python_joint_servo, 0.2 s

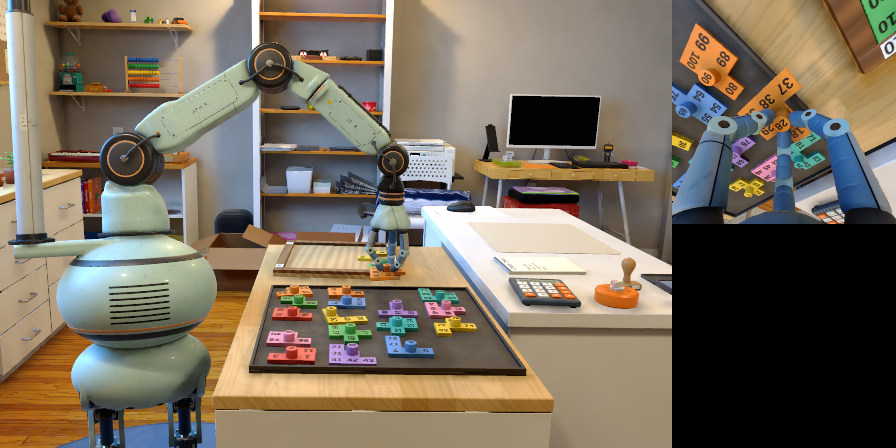R joints 105 53 82 13 49 -23, -195 -570 794, 0 1 -100, -2 -100 -1, 16, tips 0 -20 146, 13 8 146, -11 7 146. Torso joints 191. Base. Camera -1521 -6 1197, 93 -30 -21, -30 -95 2
arm.servo_j([1.837, 0.917, 1.436, 0.236, 0.857, -0.408])
arm.gripper.move(0.016)
arm.move_thumb(0.000, -0.020, 0.146)
arm.move_index(0.013, 0.008, 0.146)
arm.move_middle(-0.011, 0.007, 0.146)
torso.move(0.191)
base.move(0.000, 0.000, 0.000)

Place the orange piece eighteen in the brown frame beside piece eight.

arm.servo_j([1.756, 0.886, 1.467, 0.245, 0.844, -0.320])
arm.gripper.move(0.001)
arm.move_thumb(0.000, -0.014, 0.144)
arm.move_index(0.006, 0.003, 0.142)
arm.move_middle(-0.004, 0.003, 0.142)
